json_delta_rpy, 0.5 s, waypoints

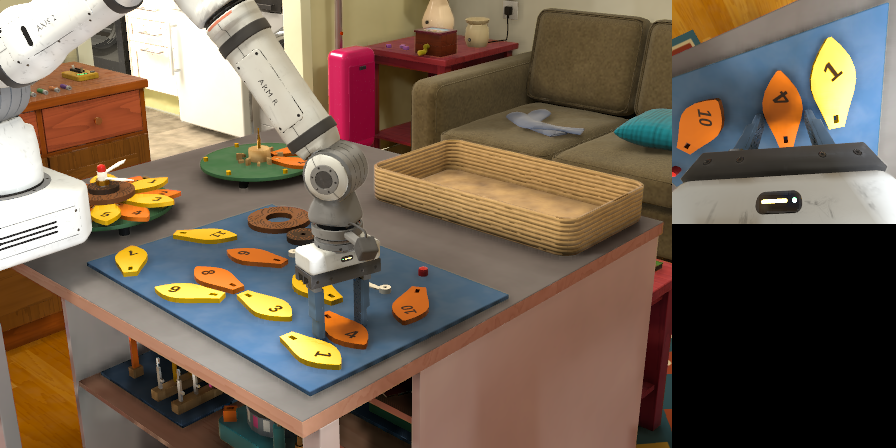R 258 -565 21, 0 -1 -100, -96 27 0, 58. Base. Camera -588 -1378 625, 67 65 -36, 69 -73 -2

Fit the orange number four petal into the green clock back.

{"arm": {"position": {"x": 0.2, "y": 0.7, "z": 7.9}, "grip": 0.37}}
